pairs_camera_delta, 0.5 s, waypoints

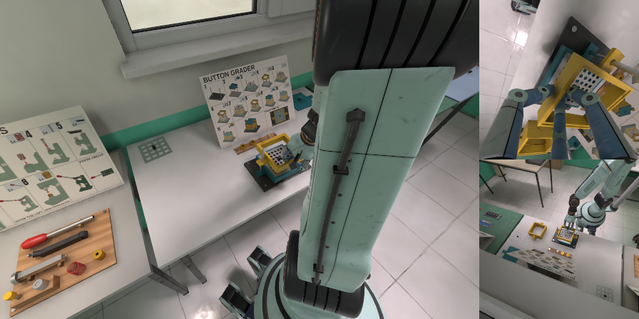R 182 6 694, -13 45 88, -47 -81 35, 3, tips 0 -16 145, 5 4 146, -4 4 146. Base. Camera 631, 0 -64 -77

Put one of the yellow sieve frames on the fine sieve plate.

position x=+0 y=+22 z=+25 rotation rx=+0.2 ry=+0.0 rz=+0.0 grip=+33 thumb thumb_x=+0 thumb_y=+29 thumb_z=-19 index index_x=-33 index_y=-20 index_z=-33 middle middle_x=+33 middle_y=-20 middle_z=-34
